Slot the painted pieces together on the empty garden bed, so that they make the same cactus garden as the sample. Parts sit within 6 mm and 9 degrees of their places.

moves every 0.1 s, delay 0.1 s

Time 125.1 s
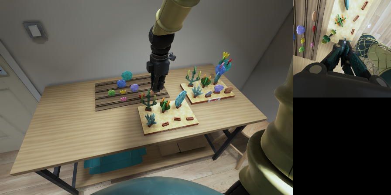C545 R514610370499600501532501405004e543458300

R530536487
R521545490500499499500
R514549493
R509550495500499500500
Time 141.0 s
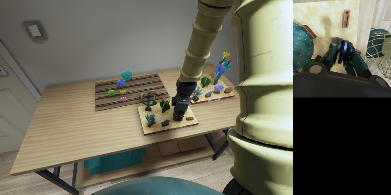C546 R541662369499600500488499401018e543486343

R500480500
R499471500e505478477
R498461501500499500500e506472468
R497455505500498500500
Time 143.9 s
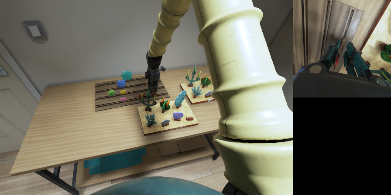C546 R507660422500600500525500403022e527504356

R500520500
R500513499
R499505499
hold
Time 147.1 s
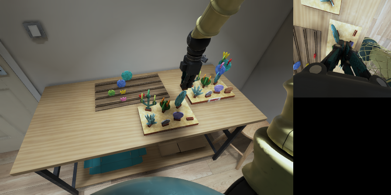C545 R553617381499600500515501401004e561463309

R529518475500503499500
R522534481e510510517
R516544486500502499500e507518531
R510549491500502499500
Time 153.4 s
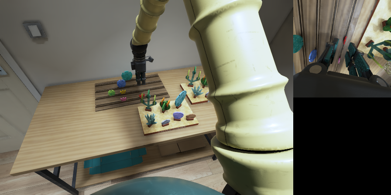C546 R483641424500600499521499402031e513498347

R455508532501498500500
R457509530500498500500
R462510526
R469510523501499501500
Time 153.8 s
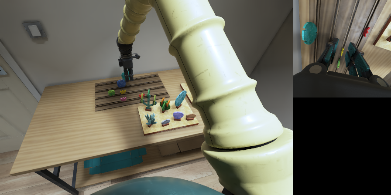C546 R464645437501600498524498403031e502513354

R477508517
R485507511
R492505506
R497504502
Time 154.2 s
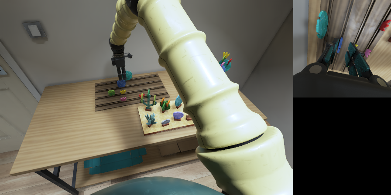C546 R455649444500600499525499403031e497521356

hold
hold
hold
hold
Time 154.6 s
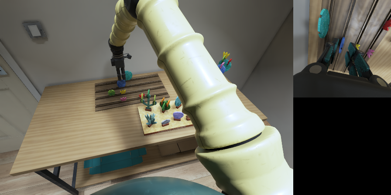C546 R454649444500600500525500403031e497521356

hold
R497505499
R494511498
R495519498
R498524499e499514507
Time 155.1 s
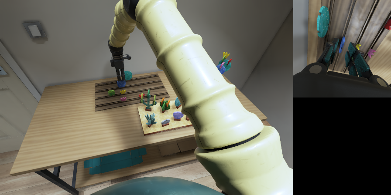C546 R453652444500600500525500403031e496524357

R500523500
R500518500
R499513499
R499507499
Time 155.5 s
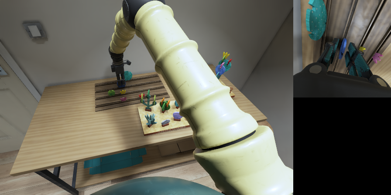C546 R453662443500600499525499403031e495530360

R500503500
hold
hold
R500500499500500500469
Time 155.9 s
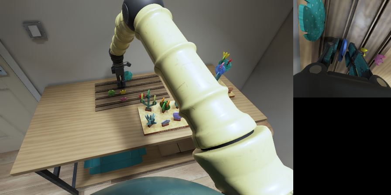C546 R453664444500600500525500403031e495531360

hold
R500499500
hold
hold
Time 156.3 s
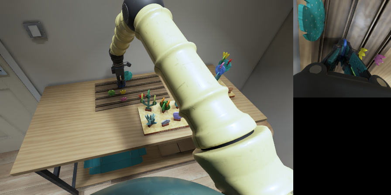C546 R453663444500600500525500403004e495530360

hold
R500496500
R500492499
R502486498
R506480496500502500500
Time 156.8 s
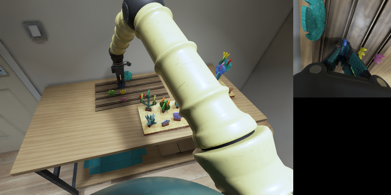C546 R453661443500600500525500403004e496528359

R516477490500505500500
R527476484500507500500
R536477478500510500500
R541479474499513500500
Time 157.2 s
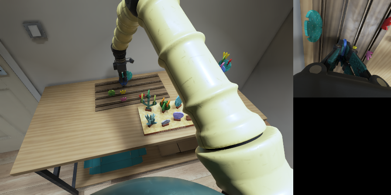C546 R464650437499600501514501401004e500513353

R545482472499514500500e521463484
R547484472499515499500e521466483
R545485473499515499500
R542486474499515499500
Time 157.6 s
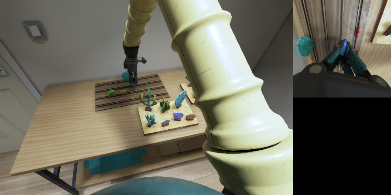C546 R481644426499600500495500400004e509498346

R541487474499516500500
R542487474499516500500
R543486473499516499500
R544486474500516499500
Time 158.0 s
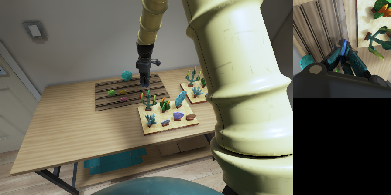C546 R500638415499600500471500404004e516486337

R542487474500515499500e518478482
R542487474499515500500e520479483
R545486473499516500500e517480481
R546486472499515500500e517480480
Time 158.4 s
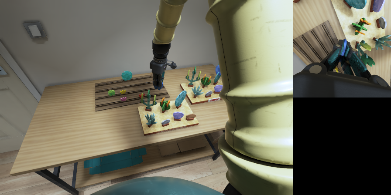C546 R521631401499600500447500415004e524477329

R544487472499514499500e517482481
R541488474500512499500
R537491478500510499500
R532493481499508499500
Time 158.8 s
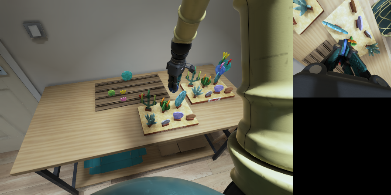C546 R537627391499600501433500425004e533470321

R524496485499506499500
R517499490500504500500
R509501494
R504502498
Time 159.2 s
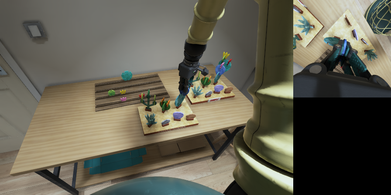C546 R547625385499600500427500431004e537468319

hold
hold
hold
R500500499
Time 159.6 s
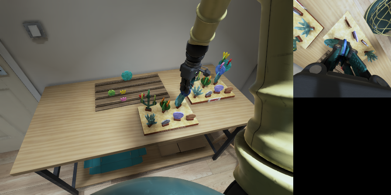C546 R548626385500600500428500431004e537468319

hold
hold
hold
R495500504500500499500
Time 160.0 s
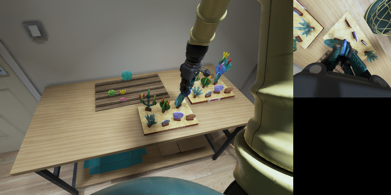C546 R548626385499600500428500431004e537468319

R490501508
R488504510
R489506509
R493508506
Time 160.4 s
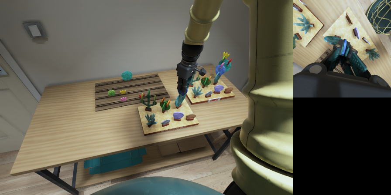C546 R543628389501600500428500431004e532470322

R498510502
R500510500
R500509500
R499508499
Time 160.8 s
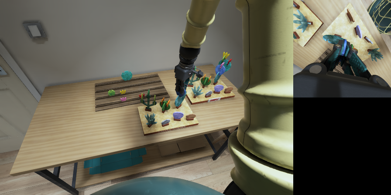C546 R543633390500600500428500431004e532473326

R499507499
hold
hold
hold
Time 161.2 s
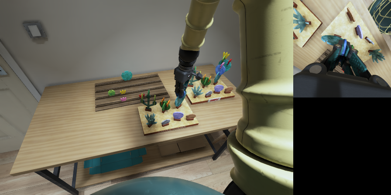C546 R543634389500600500428500431004e532474327

hold
hold
R500504500
R500507500e503504506
R500506500e503503504
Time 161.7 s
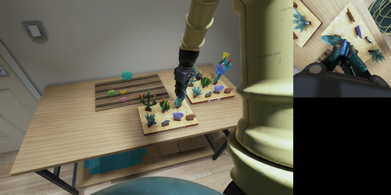C546 R543635390500600500428500431004e533475328

Re501501501
hold
hold
R500500500500500500512
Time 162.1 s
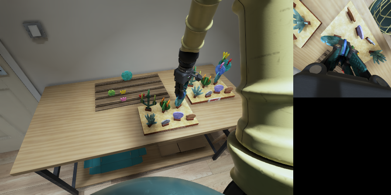C546 R543636390500600500428500431004e533475328

hold
hold
hold
hold
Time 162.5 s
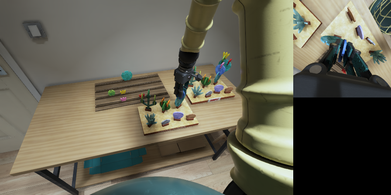C546 R543636390500600500428500431018e533475328

hold
R499496499
R499490499
R500476500
R499466501e497484476
R491471507500498500500e494490483
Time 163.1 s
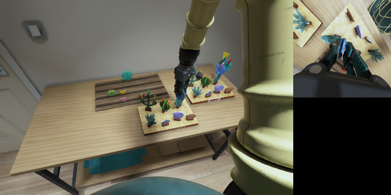C546 R543627390500600501428501431018e532470321

R481485516499495500503e490499497
R470497529499491499500e486509510
R462504536500488499508
R458508538500486500500
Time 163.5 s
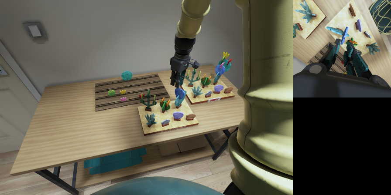C546 R533623399501600500435500424024e526473324

R458509539500484501503
R461510537500484501500
R464510534500485500500
R464510532501485500500e493521522
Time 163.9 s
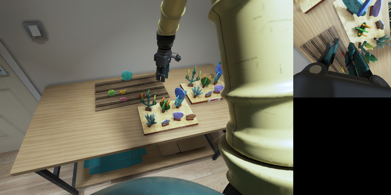C546 R514628417501600499456499410029e519483334

R462510533501484501500e496523523
R463510535501483501500e493526524
R463511535501483501500
R463511534500483501500
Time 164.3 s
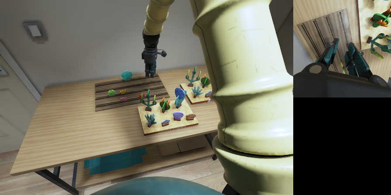C546 R497632432501600499480500402029e516494345

R464510533500484500500
R462511535501484500500
R460512537501484501500
R461512536501485501500
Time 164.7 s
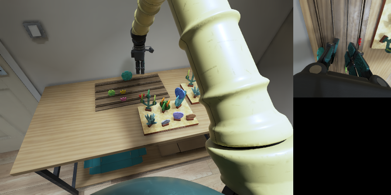C546 R483636446501600499502499400029e510509355

R464512533501487501500
R468512529501489501500e491539518
R474511525501491500500e493536515
R481510518501494500500
